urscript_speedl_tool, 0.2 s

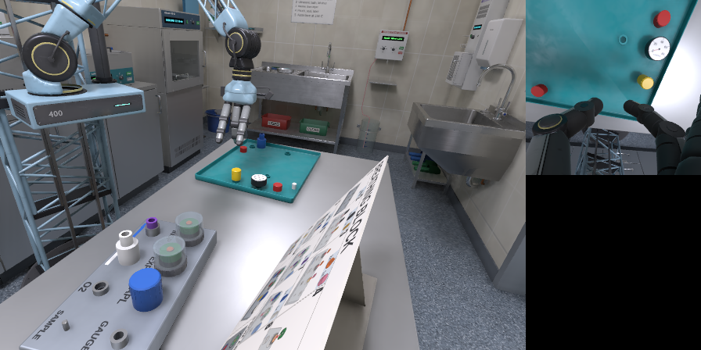R -59 309 931, -1 100 -8, -16 -8 -98, 31, tips 0 -28 176, 30 125 157, 0 26 178, -30 124 157. Base. Camera 439, 3 43 90, 100 -6 0

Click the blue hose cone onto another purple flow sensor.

speedl(in_tool([0.043, -0.268, -0.020, 0.00, 0.00, 0.00]), a=5)
rq_move(203)
set_thumb([0.000, 0.000, 0.000])
set_index([0.000, 0.000, 0.000])
set_middle([0.000, 0.000, 0.000])
set_ring([0.000, 0.000, 0.000])
set_base([0.000, 0.000, 0.00])
